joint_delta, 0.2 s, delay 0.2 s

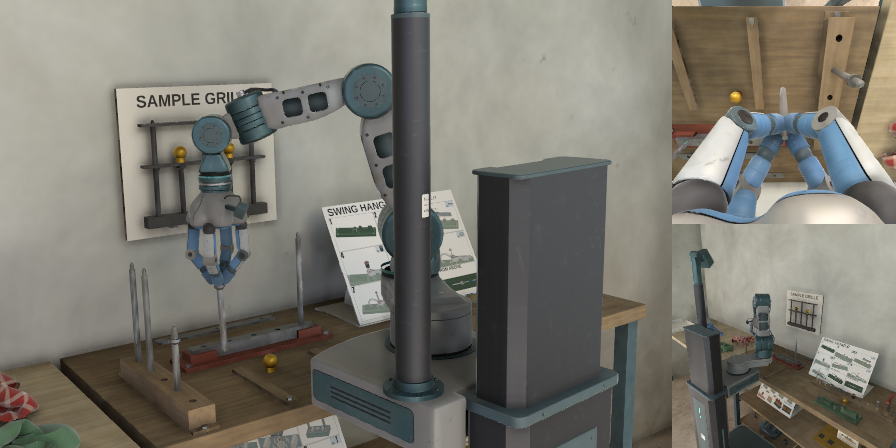R joints 33 -85 8 103 -1 69 13, 415 189 226, 0 1 -100, 77 64 0, 5, tips 0 -9 156, 10 0 157, 0 15 157, -13 0 157. Torso joints 590. Base. Camera -860 964 600, 76 -63 -19, -64 -77 -2

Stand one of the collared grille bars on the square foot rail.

R564594516481507505336495t500521486i467501474m499465474r534501474 B500500500
